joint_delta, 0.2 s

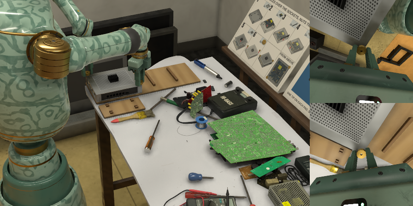R joints 88 -19 -117 46 122 -78 138, 488 111 62, 0 0 -100, 78 62 0, 24. L joints 91 64 -123 131 80 -74 -161, 315 272 62, 0 -1 -100, -98 -22 0, 24. Torso joints 318. Base. Camera -200 -1526 1159, 35 75 -56, 91 -42 0

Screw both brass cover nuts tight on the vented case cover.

R486508535503467478284515 L486503517501500490731515 B500500500
